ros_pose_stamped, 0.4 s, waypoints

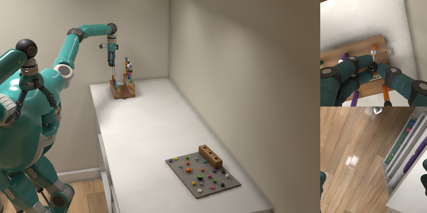R 278 -284 1166, -1 0 -100, 47 88 0, 126, tips 0 -75 146, 12 74 147, -12 74 147. L 118 799 977, -2 -2 -100, -19 98 -2, 4, tips 0 12 146, 12 -9 147, -12 -8 147. Base. Camera 1072 -1349 1772, -25 87 -43, 96 28 0
right_pose: {position: {x: 0.2783, y: -0.2842, z: 1.1661}, orientation: {x: -0.243, y: -0.970, z: 0.000, w: 0.003}}
right_gripper: {position: 0.1261}
right_thumb: {thumb_x: 0.0000, thumb_y: -0.0749, thumb_z: 0.1456}
right_index: {index_x: 0.0115, index_y: 0.0736, index_z: 0.1467}
right_middle: {middle_x: -0.0115, middle_y: 0.0736, middle_z: 0.1467}
left_pose: {position: {x: 0.1182, y: 0.7986, z: 0.9770}, orientation: {x: 0.095, y: -0.995, z: 0.010, w: 0.011}}
left_gripper: {position: 0.0038}
left_thumb: {thumb_x: 0.0000, thumb_y: 0.0124, thumb_z: 0.1459}
left_index: {index_x: 0.0115, index_y: -0.0091, index_z: 0.1469}
left_middle: {middle_x: -0.0115, middle_y: -0.0078, middle_z: 0.1465}
base: {forward: 0.0000, left: 0.0000, turn_left: 0.000}

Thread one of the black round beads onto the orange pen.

right_pose: {position: {x: 0.2783, y: -0.2840, z: 1.1661}, orientation: {x: -0.243, y: -0.970, z: 0.001, w: 0.003}}
left_pose: {position: {x: 0.1188, y: 0.7994, z: 0.9347}, orientation: {x: 0.094, y: -0.995, z: 0.010, w: 0.011}}
left_gripper: {position: 0.0000}
left_thumb: {thumb_x: 0.0000, thumb_y: 0.0056, thumb_z: 0.1431}
left_index: {index_x: 0.0115, index_y: -0.0036, index_z: 0.1449}
left_middle: {middle_x: -0.0115, middle_y: -0.0031, middle_z: 0.1447}
base: {forward: 0.0001, left: -0.0002, turn_left: 0.000}
